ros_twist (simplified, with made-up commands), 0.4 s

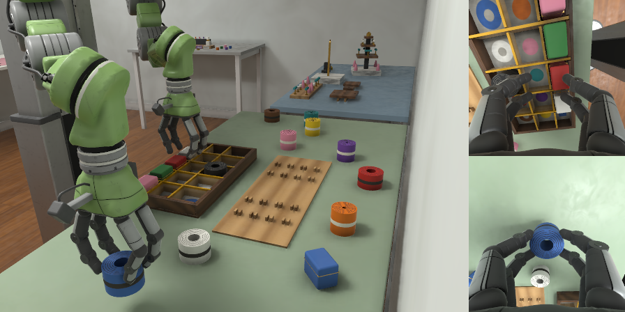R 457 -476 89, 1 -1 -100, -100 1 -1, 39, tips 19 -27 146, 18 27 146, -18 27 146, -18 -27 146. L 297 -30 77, 0 -1 -100, -98 19 0, 48, tips 18 32 146, 18 -32 147, -18 -32 147, -18 32 146. Base. Camera 807 -838 439, -39 84 -38, 91 40 -3

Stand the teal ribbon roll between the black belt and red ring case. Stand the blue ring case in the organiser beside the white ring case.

right_twist: {linear: {x: -0.054, y: 0.230, z: 0.003}, angular: {x: 0.00, y: 0.00, z: 0.00}}
right_gripper: {position: 0.024}
right_thumb: {thumb_x: 0.000, thumb_y: 0.000, thumb_z: 0.000}
right_index: {index_x: 0.000, index_y: 0.000, index_z: 0.000}
right_middle: {middle_x: 0.000, middle_y: 0.000, middle_z: 0.000}
right_ring: {ring_x: 0.000, ring_y: 0.000, ring_z: 0.000}
left_twist: {linear: {x: 0.087, y: 0.215, z: -0.001}, angular: {x: 0.00, y: 0.00, z: -0.59}}
left_gripper: {position: 0.048}
left_thumb: {thumb_x: 0.000, thumb_y: 0.000, thumb_z: 0.000}
left_index: {index_x: 0.000, index_y: 0.000, index_z: 0.000}
left_middle: {middle_x: 0.000, middle_y: 0.000, middle_z: 0.000}
left_ring: {ring_x: 0.000, ring_y: 0.000, ring_z: 0.000}
cmd_vel: {linear: {x: 0.000, y: 0.000}, angular: {z: 0.000}}
